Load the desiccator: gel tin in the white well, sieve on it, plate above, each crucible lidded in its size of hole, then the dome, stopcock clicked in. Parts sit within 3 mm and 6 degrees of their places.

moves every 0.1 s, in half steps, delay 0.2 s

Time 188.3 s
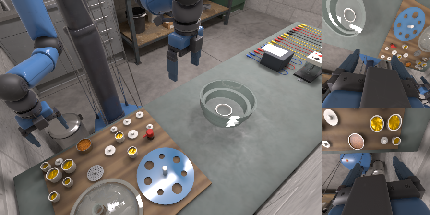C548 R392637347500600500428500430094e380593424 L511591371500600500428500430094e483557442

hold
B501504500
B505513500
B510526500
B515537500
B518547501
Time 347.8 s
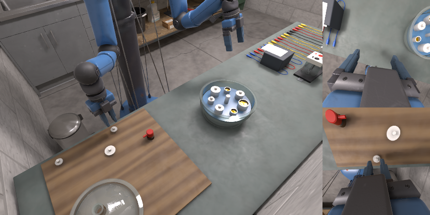C548 R439649367512599488426500432024e431618450 L582622454527592472429500430094e522616517

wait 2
R500514500
R500532500
R500540500
R500540500
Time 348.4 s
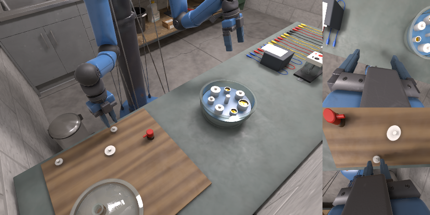C548 R439651367512599487426500433024e431618450 L582622454527592472429500430094e522616517

R500530500
R500518500
R499508502
hold
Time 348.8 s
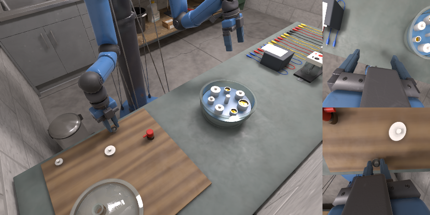C548 R439659367512599488426500433024e430618452 L582621454527592472429500430094e522616517

hold
R500500500500500500483
hold
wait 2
R500498500
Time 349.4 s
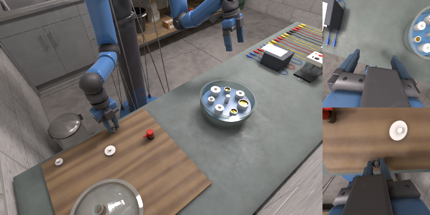C548 R439659367512599488426500432024e430618453 L582621454527592472429500430094e522616517

hold
hold
hold
R503478499500500500504
R512458500
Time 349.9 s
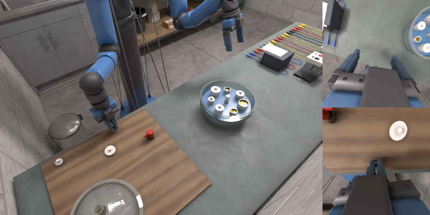C548 R439659367511599488426500432011e430618453 L582622454527592472429500430094e522616517

R543448503
R573450502
R594458503
R605468505
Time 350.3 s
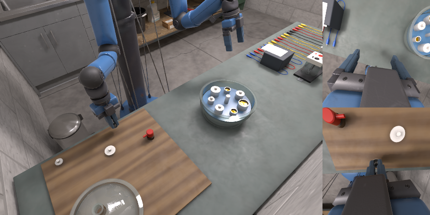C548 R443652367511599487426500433011e431618451 L582621454527592472429500430094e522616517

R607476504
R607478504
R609480505
R609480505
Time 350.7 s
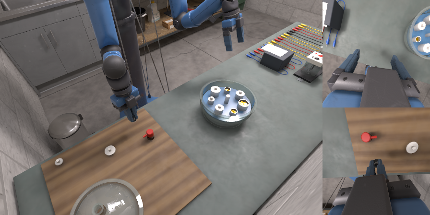C548 R465644368511599487426499433011e435617445 L582622454527592472429500430094e522616517

R607480504500498500500
R607480504
R609478505
R609478505
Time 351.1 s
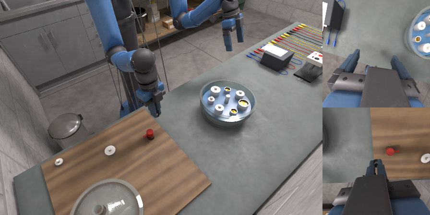C548 R489640369511599487427499432011e443615437 L582621454527592472429500430094e522616517

R607478504
R607478504
R607480504
R607480504
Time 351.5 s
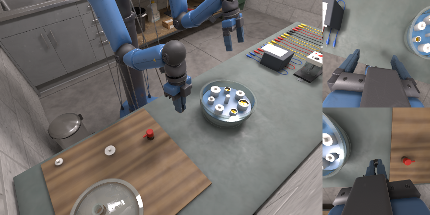C548 R513635370510599488427499432011e456610430 L582622454527592472429500430094e522616517

R607478504
R607478504
R606482503
R601490503
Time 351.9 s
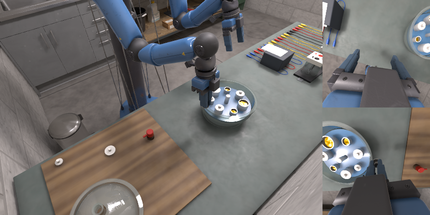C548 R536631371510599488427499432011e472601424 L582622454527592472429500430094e522616517

R587502503
R568514504
R539520500499498497500
R515520498
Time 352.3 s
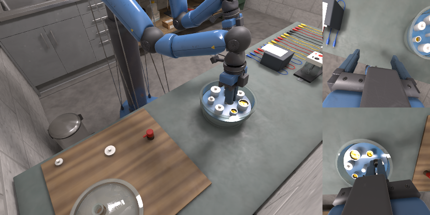C548 R558629372510599488427499432011e487589421 L582622454527592472429500430094e522616517

R503514499
hold
hold
hold
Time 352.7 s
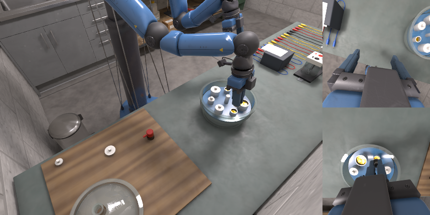C548 R564633372511599488427500431011e490586421 L582622454527592472429500430094e522616517

hold
R498516499
R498532499
R498536499
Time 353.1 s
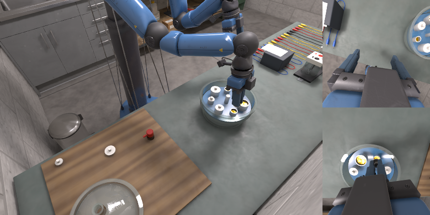C548 R564633372511599488427500431011e490586421 L582622454527592472429500430094e522616517

R500532500
R500522500
R499512502
R499506502
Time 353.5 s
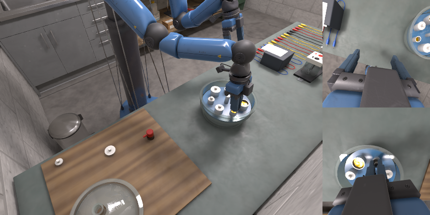C548 R564640372511599488427500431011e489586421 L582622454527592472429500430094e522616517

hold
hold
R500500500500500500510
R500500500500500500509
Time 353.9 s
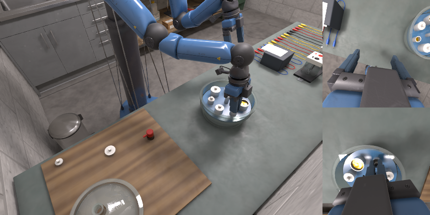C548 R564642372511599488427500431011e489587421 L582621454527592472429500430094e522616517

hold
hold
R500496500
R497476501
R491456499
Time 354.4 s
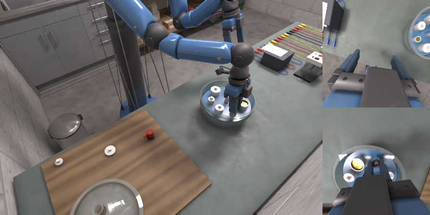C548 R564642372511599488427500431021e489587421 L582622454527592472429500430094e522616517

R463448492
R433450483500502500504
R408468477
R394490474
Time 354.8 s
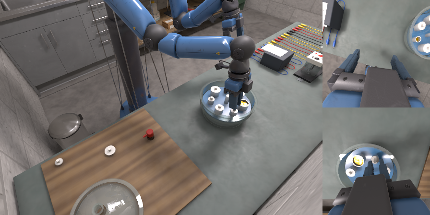C548 R560635371512599487427500431020e487589421 L582622454527592472429500430094e522616517

R390506473
R392512474
R393516475
R393520475
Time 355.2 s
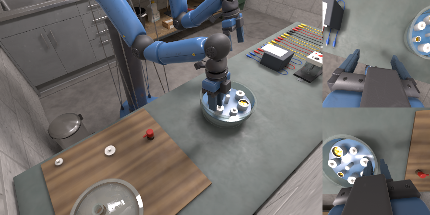C548 R539631366512598487427500432024e474599421 L582621454527592472428500430094e522616517

R392520474
R392520474500502500500
R393520475
R394520474
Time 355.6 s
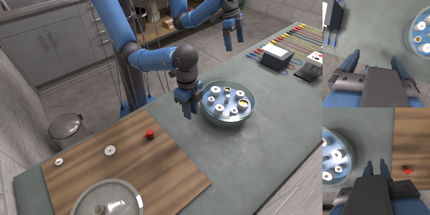C548 R515635360512598487427500432024e460607424 L582622454527592472429500430094e522616517

R394518474
R393518475501502503500
R393520475
R393520475
